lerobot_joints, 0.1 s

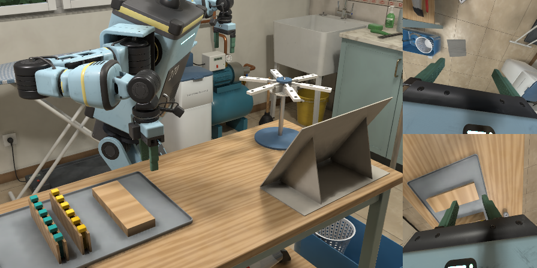R joints 108 123 -86 128 -88 91 -38, 200 -551 203, 1 -1 -100, 69 -73 1, 55. L joints 112 129 -80 132 -83 99 -126, 162 539 238, 0 0 -100, -77 64 0, 110. Torso joints 458. Base. Camera 607 -1527 770, -24 87 -42, 97 26 0
{"right_j1.pos": 107.7, "right_j2.pos": 122.9, "right_j3.pos": -85.8, "right_j4.pos": 127.9, "right_j5.pos": -87.9, "right_j6.pos": 90.7, "right_j7.pos": -38.2, "right_grip.pos": 50, "left_j1.pos": 111.9, "left_j2.pos": 129.3, "left_j3.pos": -80.3, "left_j4.pos": 132.5, "left_j5.pos": -83.3, "left_j6.pos": 98.9, "left_j7.pos": -126.4, "left_grip.pos": 100, "t1.pos": 458.1, "forward.pos": 0.0, "left.pos": 0.0, "turn_left.pos": 0.0}

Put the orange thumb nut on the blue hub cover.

{"right_j1.pos": 107.7, "right_j2.pos": 128.2, "right_j3.pos": -89.0, "right_j4.pos": 120.6, "right_j5.pos": -90.0, "right_j6.pos": 88.2, "right_j7.pos": -52.3, "right_grip.pos": 59, "left_j1.pos": 111.8, "left_j2.pos": 129.3, "left_j3.pos": -80.4, "left_j4.pos": 132.5, "left_j5.pos": -83.4, "left_j6.pos": 98.8, "left_j7.pos": -126.4, "left_grip.pos": 100, "t1.pos": 458.7, "forward.pos": -0.1, "left.pos": 0.1, "turn_left.pos": 0.0}
